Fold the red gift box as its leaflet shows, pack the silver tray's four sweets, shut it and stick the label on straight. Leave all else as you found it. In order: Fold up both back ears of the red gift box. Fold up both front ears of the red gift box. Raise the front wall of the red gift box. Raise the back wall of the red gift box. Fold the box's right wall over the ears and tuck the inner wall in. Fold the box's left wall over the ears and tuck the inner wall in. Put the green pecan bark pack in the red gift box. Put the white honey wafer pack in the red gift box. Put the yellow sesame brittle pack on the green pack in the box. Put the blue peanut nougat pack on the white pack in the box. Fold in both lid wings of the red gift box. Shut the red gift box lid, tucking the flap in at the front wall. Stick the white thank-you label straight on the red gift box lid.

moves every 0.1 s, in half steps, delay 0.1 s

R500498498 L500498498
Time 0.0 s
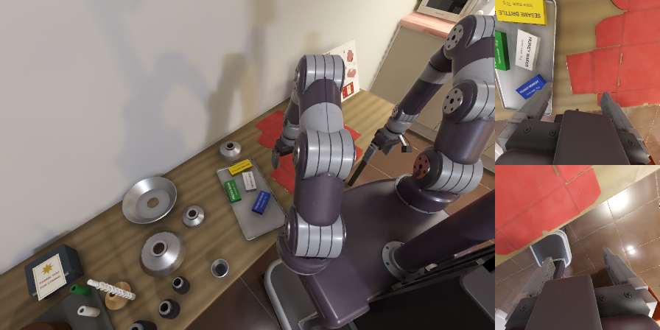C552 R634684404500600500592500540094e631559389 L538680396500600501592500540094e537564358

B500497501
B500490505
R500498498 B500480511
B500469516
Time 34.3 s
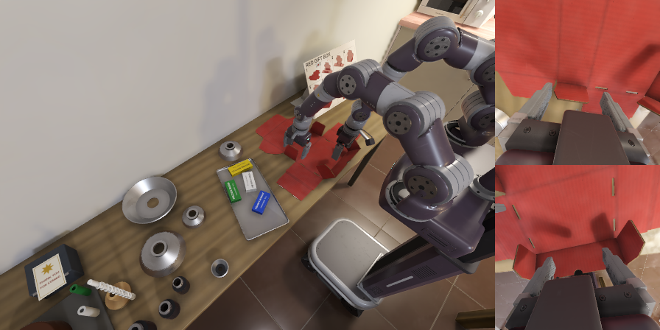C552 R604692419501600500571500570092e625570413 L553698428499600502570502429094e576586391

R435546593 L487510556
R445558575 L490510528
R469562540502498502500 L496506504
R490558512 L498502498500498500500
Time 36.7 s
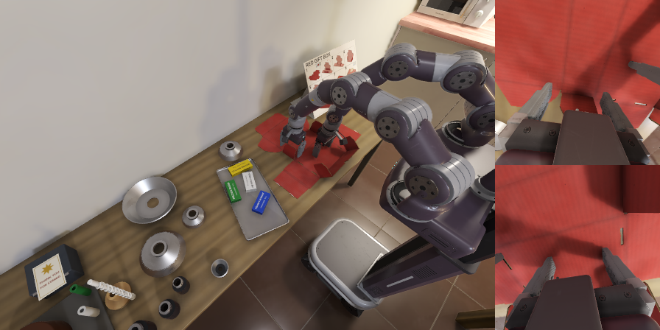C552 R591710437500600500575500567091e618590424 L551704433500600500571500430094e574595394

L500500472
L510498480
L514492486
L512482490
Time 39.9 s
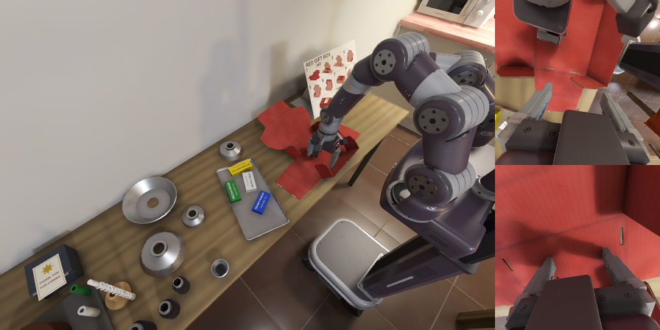C552 R591710437500600500574500567091e618590424 L578686401507600494576491435094e586565380

L506540496498492498500
L488536506500486500500
L476528510502474502500
L464514518504470506500
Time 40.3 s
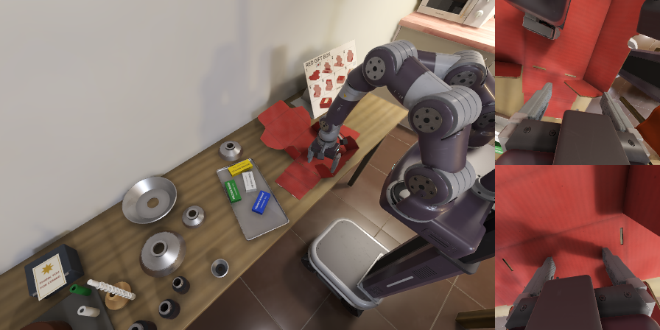C552 R591710437500600500574500567091e618590424 L577693401508600494583490445094e583571383

L454500527504472510500
L454506531506480512500
L460510531506490510500
L472514524504496510500
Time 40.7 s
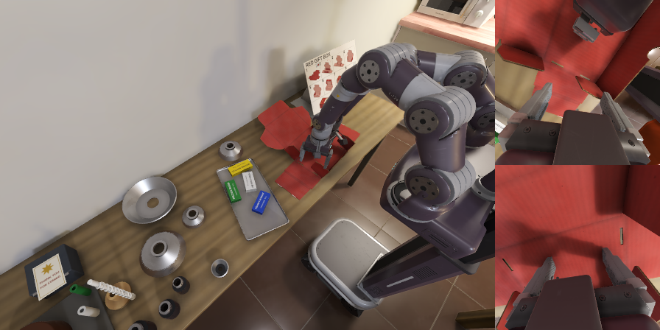C552 R591710437500600500574500567091e618590424 L568692406504600498590496457094e580572383

L480514518
L490512510502500506500
hold
hold
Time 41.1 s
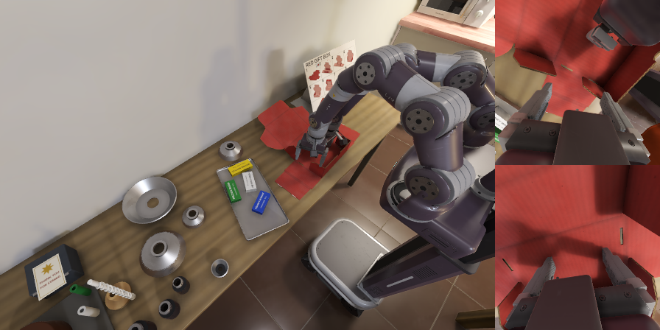C552 R591710437500600500574500567091e618591424 L566693408502600498591498458094e580573384

R502486496500498500500
R502448490500494500500
R500410488500492502500
R506396480500492502500
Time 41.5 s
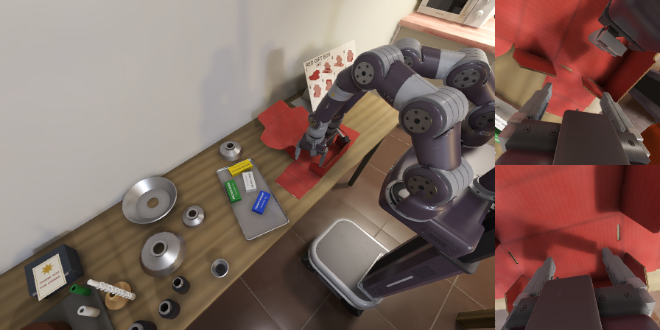C552 R591701436500600501572500569092e620582421 L566693409503600498591496458094e580573384

R522408464500492500500
R539432447498494498500
R555464437498496498500
R559490437
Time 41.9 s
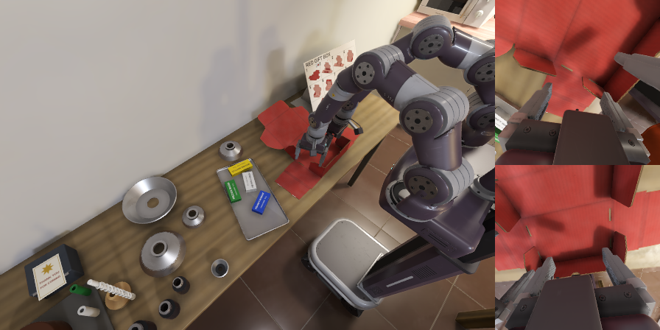C552 R598687426499600500569500573092e627567414 L566693409502600498591497458094e580573384

R547514449
R530528468
R516528484
R506520494
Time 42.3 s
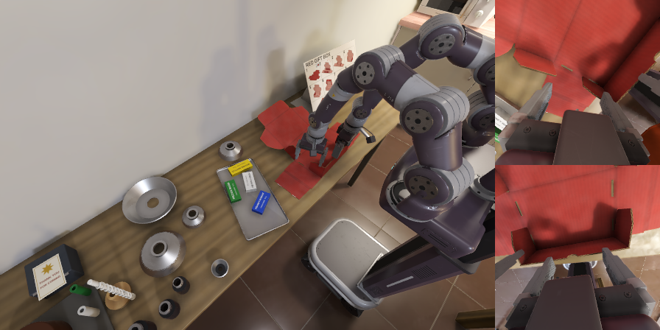C552 R605691419500600500569500573092e626568411 L566693409502600498591497458094e580573384

R502514500
R502512500
R502514500
R502518500 L498504500
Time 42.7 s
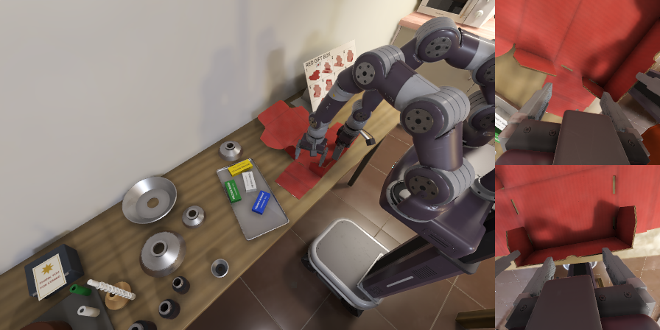C552 R605692419500600501569500573092e626569411 L566693408502600499591498458094e580573384

L494474506502502504500
L488442514502506504500
L472444534502518502500
L459470551500528500500
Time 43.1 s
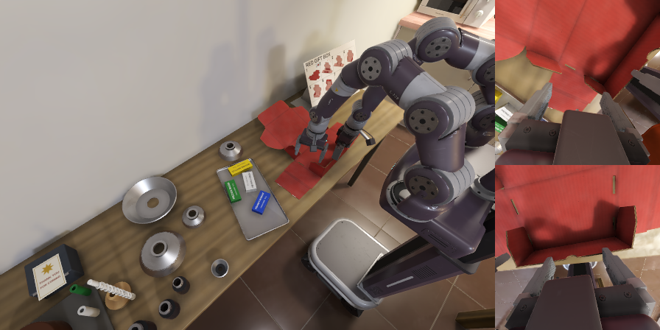C552 R605692419500600501569500573092e626569411 L563685412500600500588500453094e581568382

R504518498 L451490561500534500500
R504518496 L453502561500534500500
R506518496 L463526547500528500500
L476552530500518500500
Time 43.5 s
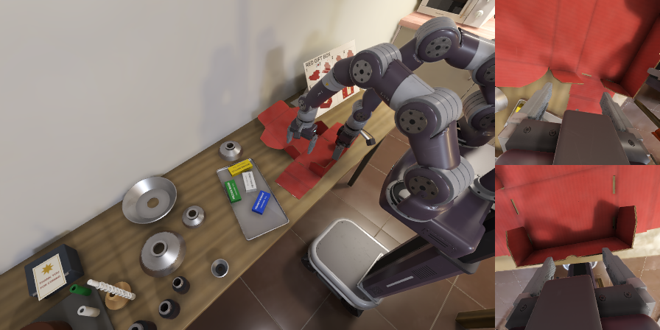C552 R605692419500600501569500573092e626569411 L554686423501600499575499434094e577575386

L488560514502508500500
L498552504
L502530498
L502510500
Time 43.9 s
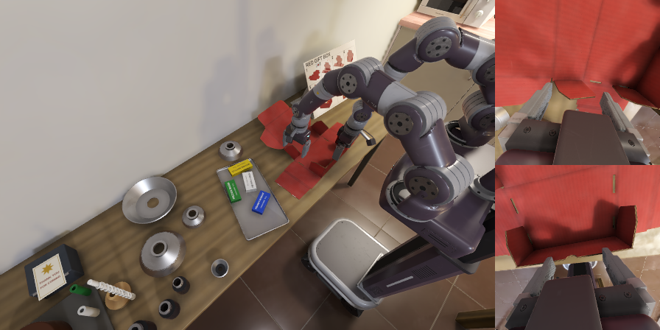C552 R605692419500600501569500573092e626568411 L552696425501600499573499431094e575584390

hold
hold
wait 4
L508504496
L514506492
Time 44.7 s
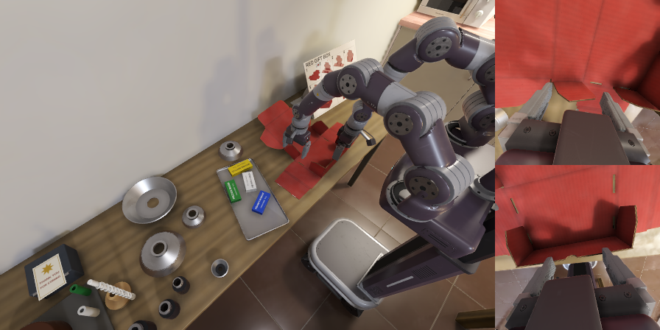C552 R605692418500600501569500573092e626569411 L553696425501600500573499432094e575584390

L518500490500500502500
L518492486
L520488482
L524486478498500498500
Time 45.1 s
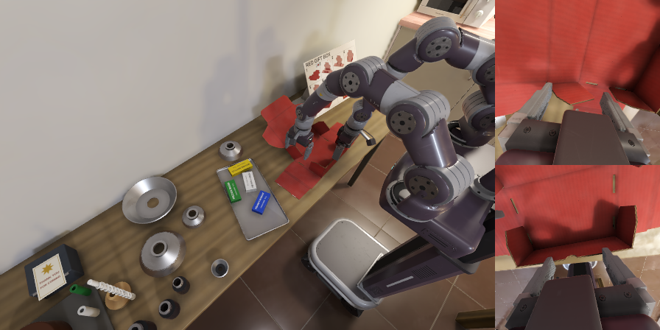C552 R605692419500600501569500573092e626569411 L556695423499600500573501432094e577580389

L530486474
L534490468
L536494466
L538500463496500496500
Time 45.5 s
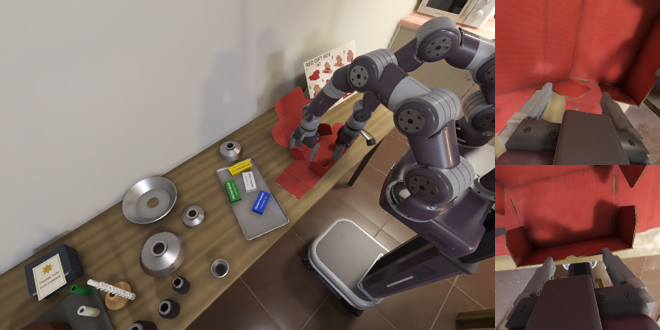C552 R605692419500600501569500573092e626569411 L561692418499600501573501432094e580575386

L536506466
L534512468
L528514474
L522516480
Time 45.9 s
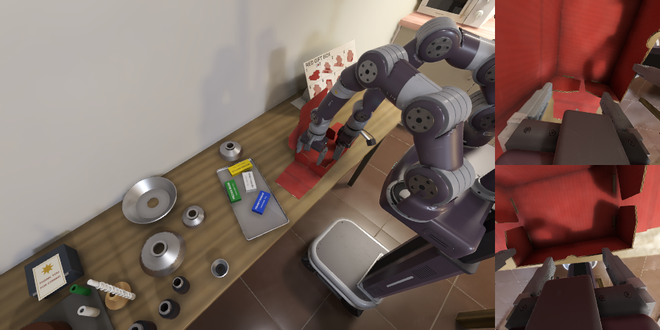C552 R605692418500600501569500573092e626569411 L568692411499600501573501432094e583572385

L514518488
L510522490
L508524490
hold
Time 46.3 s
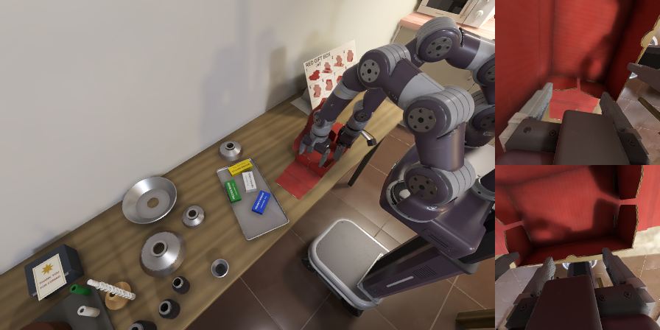C552 R606692418500600500569500573092e626569411 L569692411500600500573500432092e583572385

hold
R498516504500500500460 L504524496496500498494
R498510506500500500460 L500524500
R506488520500500500460 L498524500
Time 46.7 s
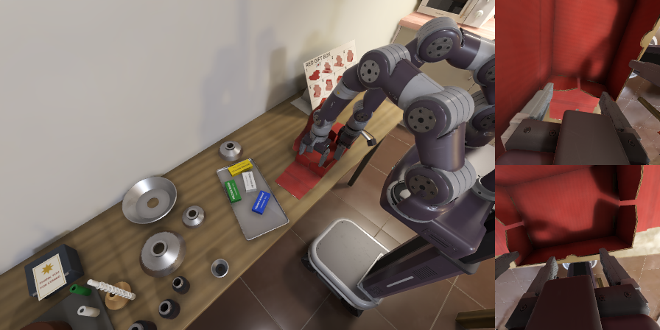C552 R605692418500600500569500573056e626569411 L569692411499600500573501432086e583573385

R519466540500500500462
R531466574
R547484599
R558496615
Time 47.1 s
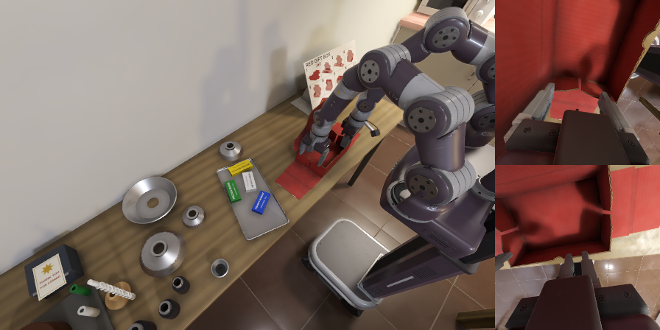C552 R612687431499600500569500573018e633564420 L568692411499600500573501432086e583573385

R560500615
R560506615
R560516613
R558528611
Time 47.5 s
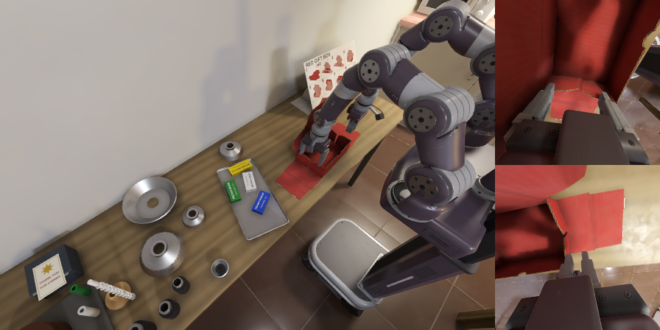C552 R625688454499600500569501573018e642567435 L568692411498600500573501432086e583573385

R557536609
R557540607 L502524496
R557546605
R547558585
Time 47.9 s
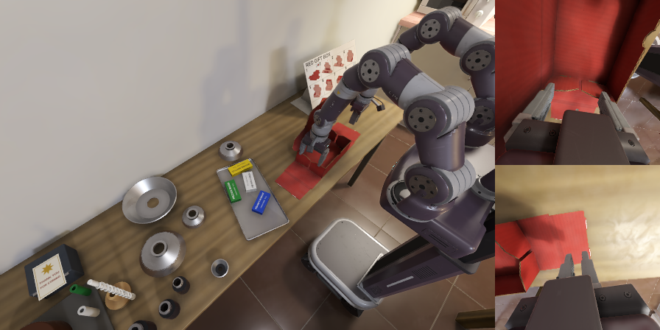C552 R637696476499600499569501573018e651576450 L568692411498600500573502432086e583572385

R533568566
R516564536
R506550514
R500532502
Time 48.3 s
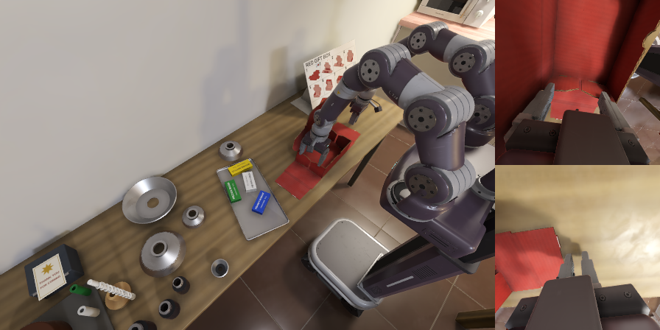C552 R641709484500600500569501573018e653589457 L568692411498600500573501432086e583572385

R498520500
R496510502 L502524496496502494500
hold
hold
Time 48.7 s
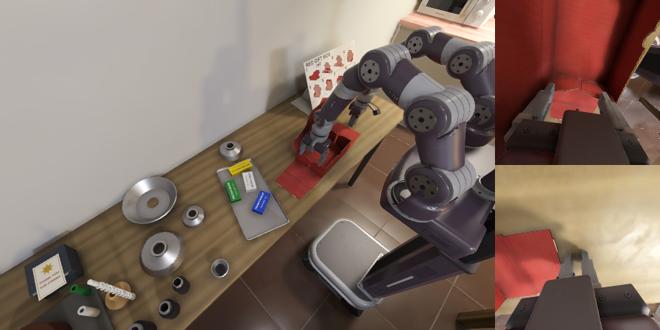C552 R642711484500600500569500573018e653591458 L569692411499600500573501432086e583573385

R488504482500502500500
R480502468
R484500472498502500500
R492498488498502498500
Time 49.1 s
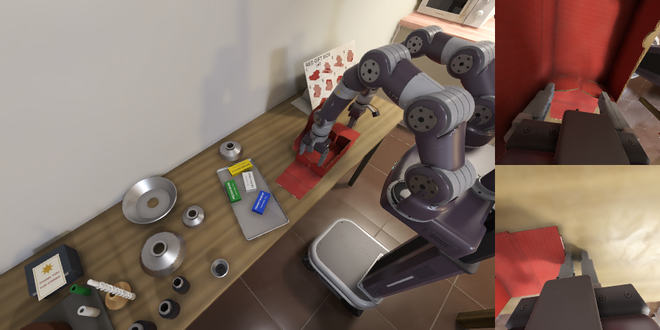C552 R640711480500600500569500572016e651590456 L568692411499600500573501432086e583573385

R494494494492502494500
R494488494488500490500
R492482494484500486500
R492474492482500482500
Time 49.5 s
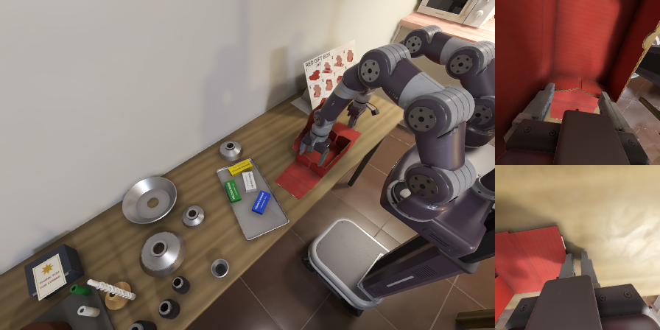C552 R640709480507600494570500572016e649590456 L569692411498600500573501432086e583573385

R490464490484500484500
R486456486486500486500
R478450480488502490500
R472448474492502494500
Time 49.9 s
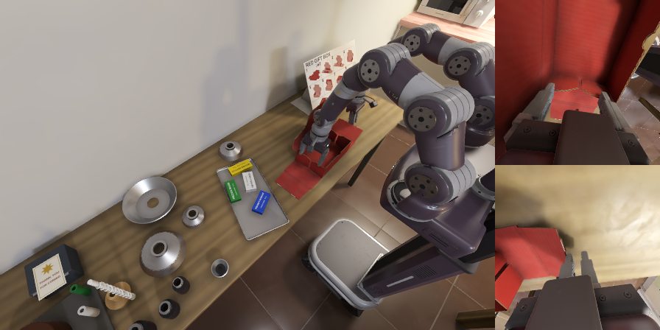C552 R638700478517597485569499572017e646587454 L568692411498600500573501432086e583573385

R464452466
R461462463
R466484466506500510500
R474504476516500520500
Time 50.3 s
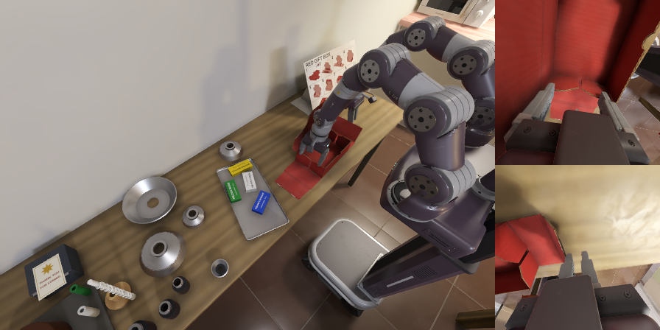C552 R631693472516598485570499572017e643579449 L568692411499600500573501432086e583573385

R484518486522500526500
R488522492522500526500
R494516496516502516500
R498508498506502506500
